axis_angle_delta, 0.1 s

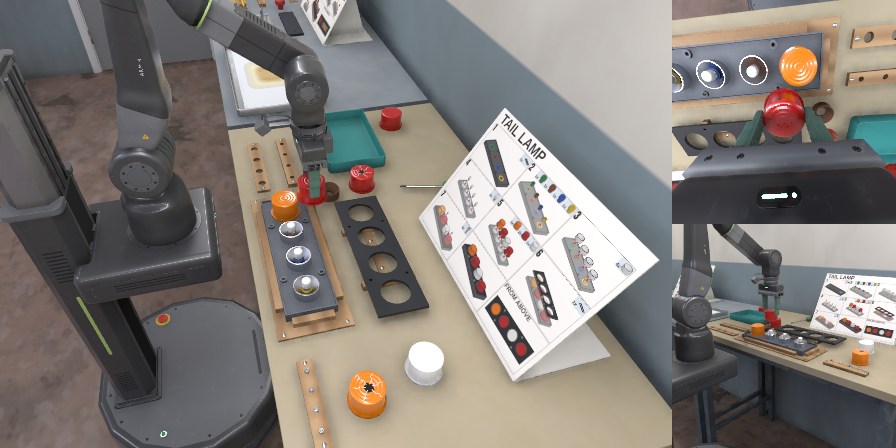R 388 -102 122, 1 1 -100, 1 100 1, 57. Base. Camera 236 -891 760, 18 70 -69, 97 -25 0

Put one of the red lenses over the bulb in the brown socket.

position: -3.8 -3.2 -0.2; rotation: -0.82 0.57 -0.03 0.5; gripper: 5.3
base: 0.0 0.0 0.0
